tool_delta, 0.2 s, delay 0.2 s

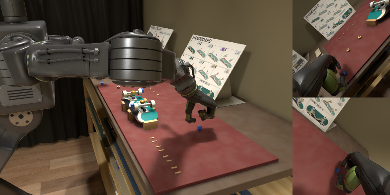R 176 379 737, 0 100 0, 92 0 38, 12, tips 17 28 107, 17 66 108, 7 44 74, -10 40 66, -22 39 59. L -254 379 1257, 0 100 0, -100 0 -9, 12, tips 17 -28 107, 17 -66 108, 6 -44 74, -10 -40 66, -22 -39 60. Base. Camera 425, 0 36 93, 100 1 0

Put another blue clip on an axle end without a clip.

R500500500500500500501t500499500i500499500m500500500r500500499l500500500 L499496506500500486499t500500500i500501500m500500500r500500500l500500500 B500500500
